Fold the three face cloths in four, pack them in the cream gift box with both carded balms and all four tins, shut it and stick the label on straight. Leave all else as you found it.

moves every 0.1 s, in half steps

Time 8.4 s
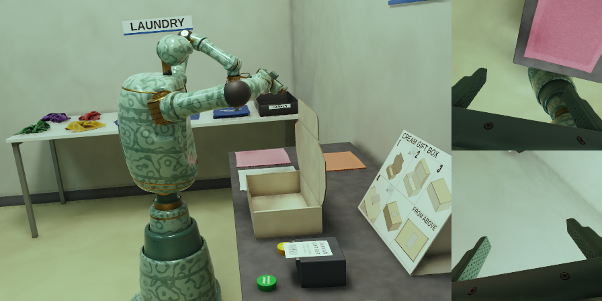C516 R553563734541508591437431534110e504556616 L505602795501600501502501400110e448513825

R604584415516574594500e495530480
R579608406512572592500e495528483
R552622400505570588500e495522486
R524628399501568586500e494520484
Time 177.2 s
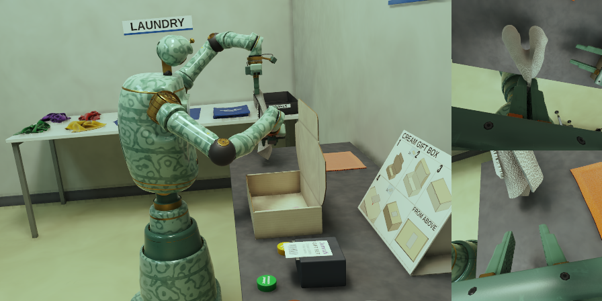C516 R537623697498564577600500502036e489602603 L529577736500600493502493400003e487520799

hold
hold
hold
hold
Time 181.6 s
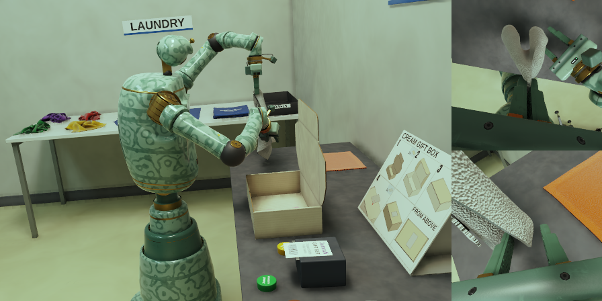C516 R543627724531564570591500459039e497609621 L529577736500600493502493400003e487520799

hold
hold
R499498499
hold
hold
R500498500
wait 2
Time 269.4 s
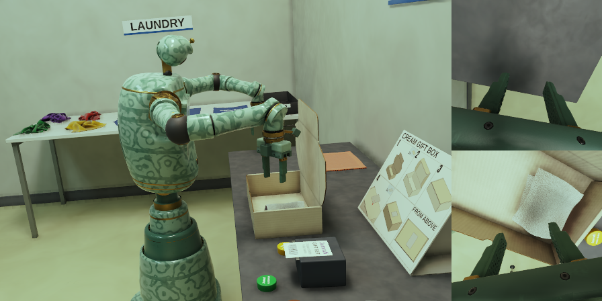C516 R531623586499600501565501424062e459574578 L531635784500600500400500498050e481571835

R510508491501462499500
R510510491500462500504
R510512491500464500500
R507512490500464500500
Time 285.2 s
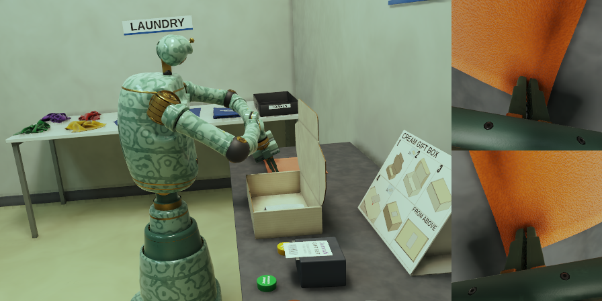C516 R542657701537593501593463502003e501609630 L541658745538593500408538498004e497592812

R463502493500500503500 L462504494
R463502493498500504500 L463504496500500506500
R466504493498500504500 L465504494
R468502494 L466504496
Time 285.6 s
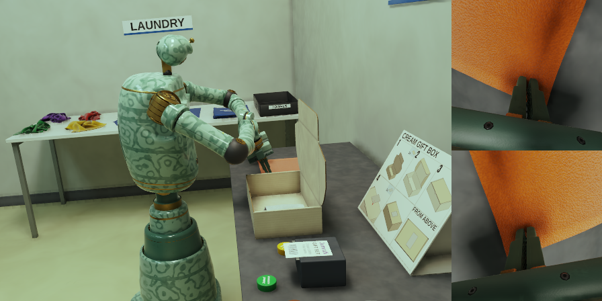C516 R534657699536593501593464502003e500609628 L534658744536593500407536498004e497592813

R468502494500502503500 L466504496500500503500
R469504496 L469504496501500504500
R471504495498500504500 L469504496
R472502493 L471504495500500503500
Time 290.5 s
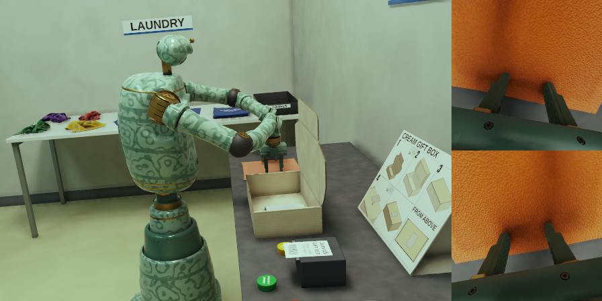C516 R540657696500600500600500502050e504605633 L539657741500600500400500498050e503589803

R499504499 L499506499
R499504499 L497506500
R500506500 L497504500
R499506501 L500504500
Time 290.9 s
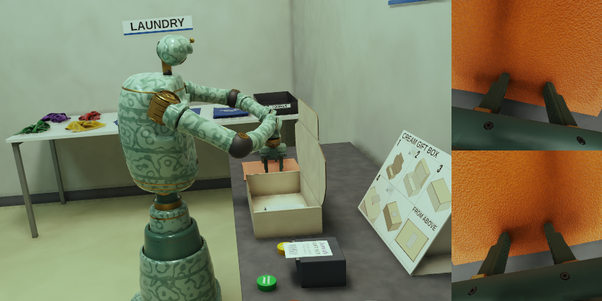C516 R540658696500600500600500502050e504606633 L539659741500600500400500498050e503590802

R499504501 L500506500
R500504500 L500506500
R500504500 L500506500
hold
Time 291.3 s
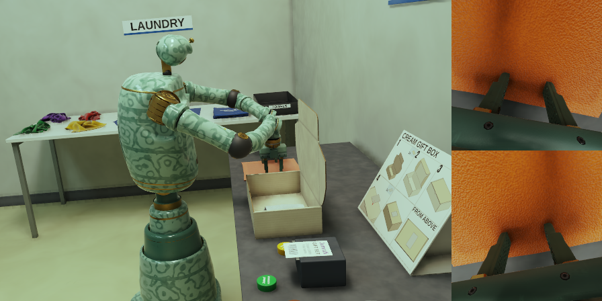C516 R540658696500600500600500502050e504606633 L539659741500600500400500498050e503591802

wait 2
R500506500
R500506500500500500493 L500504500500500500493
hold
R499504499
hold
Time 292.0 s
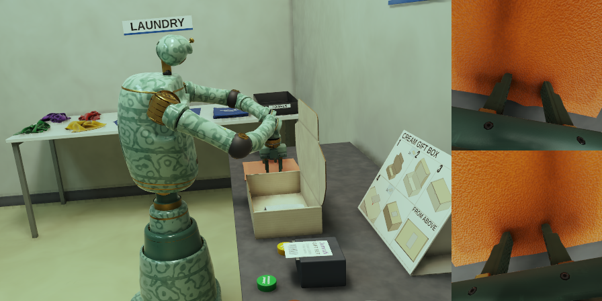C516 R540658696501600500600499502043e504606633 L539659741500600500400500498043e503591802

R499506499500500500494 L499506501500500500494
hold
L497504500
hold
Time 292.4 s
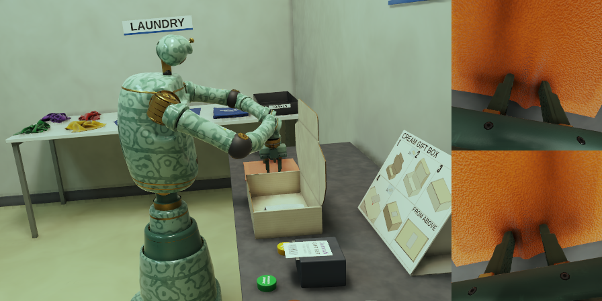C516 R540658696501600500600499502037e504606633 L539659741500600500400500498037e503591802

R499504499500500503493 L499506501501500501494
hold
L500504500
hold
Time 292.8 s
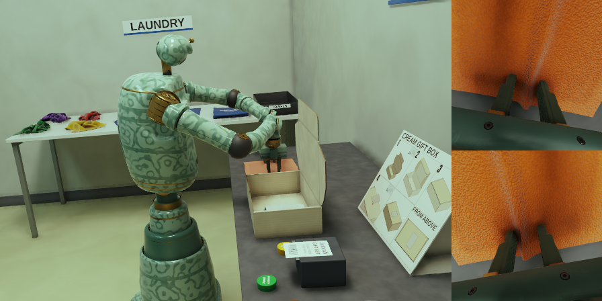C516 R540658696500600500600500502031e504606633 L539659741500600501400500498031e503590802

R499506499500500500494 L499506501499500501493
hold
L499504501
hold
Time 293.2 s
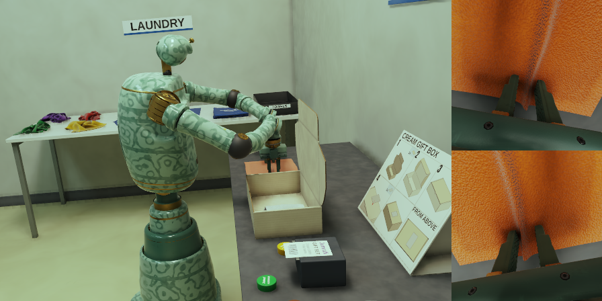C516 R540658696500600501600500502025e504606633 L539659741500600500400500498025e503591802

R499504499499500501494 L499506501500500500494
hold
R500506500
hold
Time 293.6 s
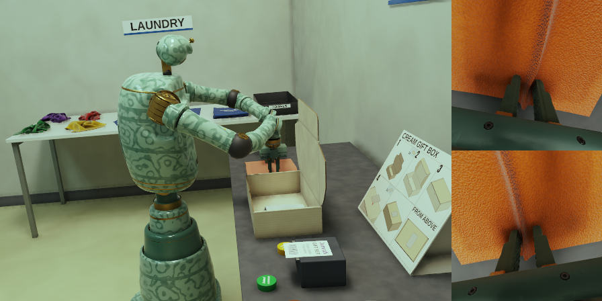C516 R540658696500600500600500502019e504606633 L539659741500600500400500498019e503591802

R499506499500500500494 L499504501501500501494
hold
R499504499 L500506500
hold
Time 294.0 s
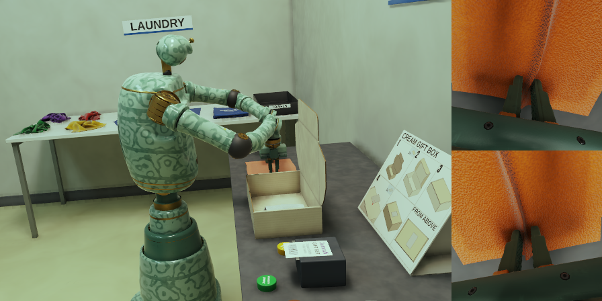C516 R540658696500600500600500502014e504606633 L539659741500600500400500498014e503591802

R500506500499500501493 L499506501500500500493
R500506500499500501493 L499506501500500500493
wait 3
L500504500
R500504500
L500506500
hold
hold
R500506500
hold
hold
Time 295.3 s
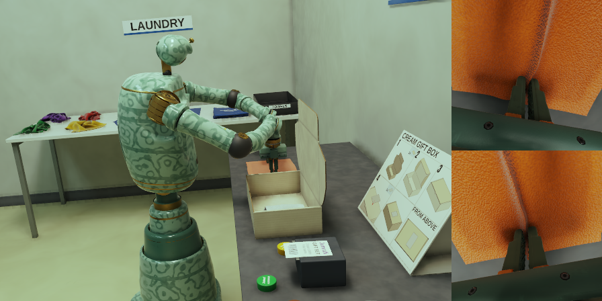C516 R540658697500600500600500502007e504606633 L539659741500600500400500498006e503591802

hold
hold
L500504500
hold
hold
L500506500
hold
hold
hold
hold
hold
L500504500
hold
hold
L500506500
hold
hold
hold
hold
hold
L500504500
hold
hold
L499506501
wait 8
R499504499
hold
R501506499 L500504500
hold
L500506500
hold
hold
hold
hold
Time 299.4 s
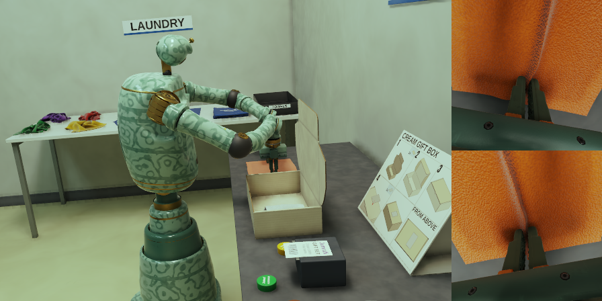C516 R540658697500600500600500502007e504606633 L539659741500600500400500498006e503591802

R500490500 L499490501
R501474499 L500474500
R501460499 L500460500
R500456500501500499500 L500454500
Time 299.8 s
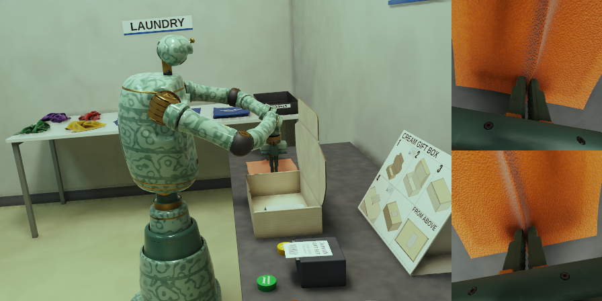C516 R540654696500600500600500502006e505603633 L539654741500600500400500498006e503588803

R503452500 L500450500500502500500
R503448500 L501446501
R506438500 L504438502
R508432500 L506432500
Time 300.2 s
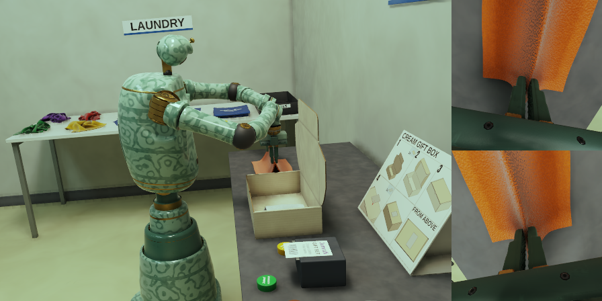C516 R541643696500600500600500502006e508596632 L540643742500600500400500499006e504581804

R513428499 L510428499
R514432501 L514432501500500500500
R517448501 L520446501
R520466501 L521466499
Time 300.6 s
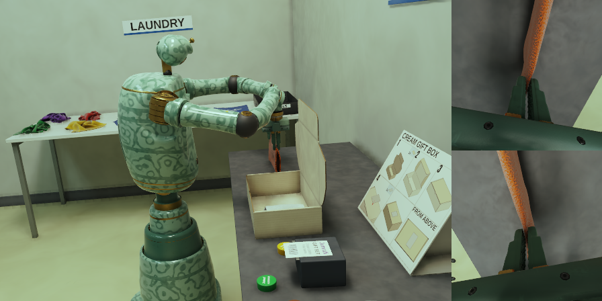C516 R544629697500600500600500502006e511586632 L543629741500600500400500499006e505572803

R527484500e505496517 L527484500
R534494501 L533494500
R540500502 L540500502
R541498500 L541500503
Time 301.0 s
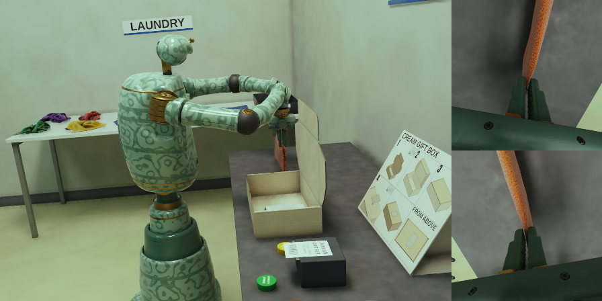C516 R551627697500600500600500502006e512585636 L550627742500600500400500499006e507571799

R527500500 L525500501
hold
hold
hold
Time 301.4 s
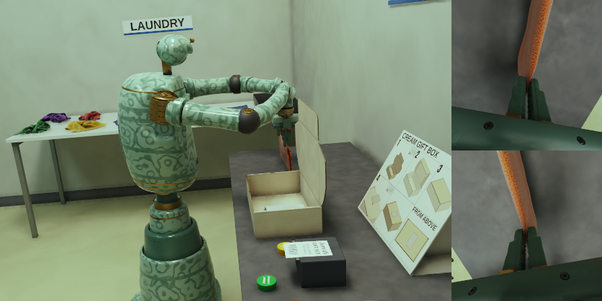C516 R554627697500600500600500502006e512585638 L553627742500600500400500499006e507572797

hold
R492504500500500497500 L492506500500500497500
R483510499499500496500 L483512499499500496500
R477514499499500493500 L480514499500500494500
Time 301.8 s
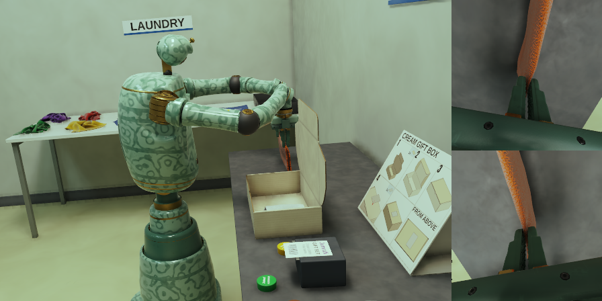C516 R553628697502600500600498502006e512586637 L551629742501600500400501499006e507573799

R477516502 L480514499500498494500
R477518499500500494500 L479516498500498494500
R477516499500500494500 L477518499499500493500
R476518500500500492500 L476520500500500492500
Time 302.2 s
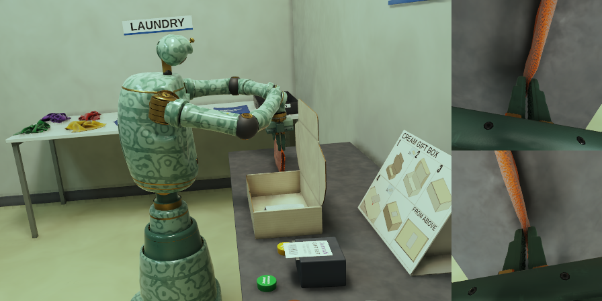C516 R548632697506600500600494502006e510589633 L547632741506600500400506498006e505575803

R476520500499500490500 L476520500499500490500
R475522499500500489500 L476522500500500489500
R475522499500500489500 L475524499500500489500
R473524497500500489500 L472526499500500489500
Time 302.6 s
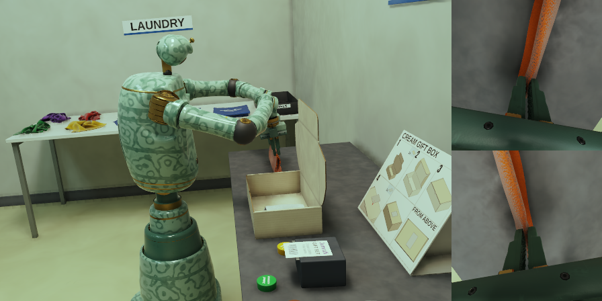C516 R543636697514599500599486502006e508593630 L542637741514599500401514498006e503578806

R472526499500500489500 L473524500499500487500
R472526499501500486500 L473526500501500486500
R472526499501500486500e485530487 L473526500502500487500
R472526499501500486500e485530489 L472526499502500487500
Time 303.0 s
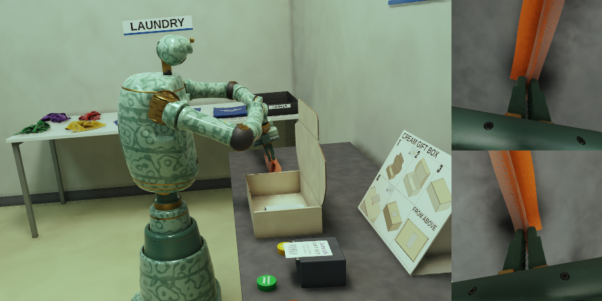C516 R538642696524597500597476501006e505598627 L537643741524597500403524498005e501581809

R472524499499500487500e486526491 L472526499501500486500
R473522500499500487500 L473522500501500486500
R473522500499500487500 L473522500499500487500
R475524499500500489500 L475522499500500489500
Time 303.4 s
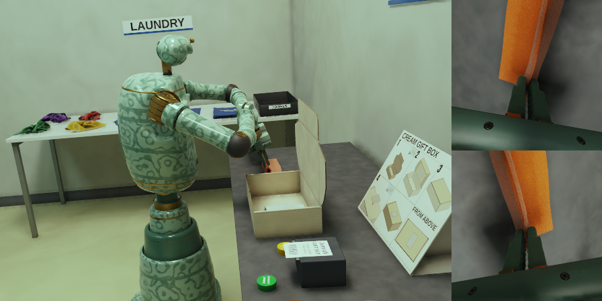C516 R532647696533594500594467501006e502603625 L531648741533594500406533498005e500585811

R477522499500500489500 L475522499500500489500
R477520499500500489500 L477520499500500489500
R479518501500500489500 L479518501500500489500
R480518499500500489500 L480518502502500490500
